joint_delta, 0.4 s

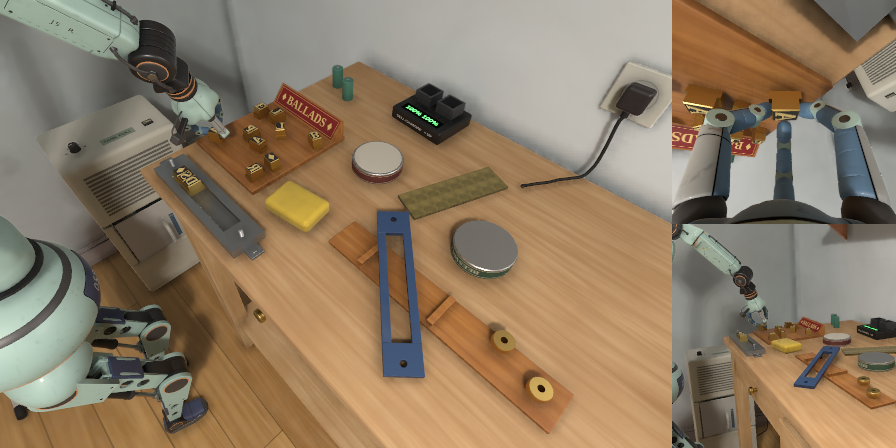R joints 2 6 121 34 31 -129, 457 51 1039, 33 27 -90, -20 96 21, 22, tips 0 -22 146, 20 15 147, -9 5 142. Torso joints 277. Base. Camera 270 -696 1577, 36 52 -78, 82 -57 0

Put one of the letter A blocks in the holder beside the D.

R496451479353557786485t500507497i491487494m499500499
